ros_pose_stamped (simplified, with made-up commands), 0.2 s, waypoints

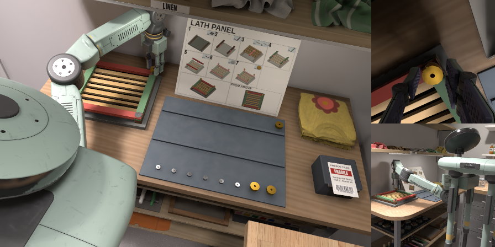R 832 19 882, 0 0 -100, -38 -93 0, 37. Base. Camera -45 -306 1682, 62 12 -77, 28 -96 8
pose: {position: {x: 0.8320, y: 0.0189, z: 0.8816}, orientation: {x: -0.982, y: 0.191, z: 0.000, w: 0.000}}
gripper: {position: 0.0375}
base: {forward: 0.0000, left: 0.0000, turn_left: 0.000}

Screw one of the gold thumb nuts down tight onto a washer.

pose: {position: {x: 0.8320, y: 0.0189, z: 0.8816}, orientation: {x: -0.999, y: -0.052, z: 0.000, w: 0.000}}
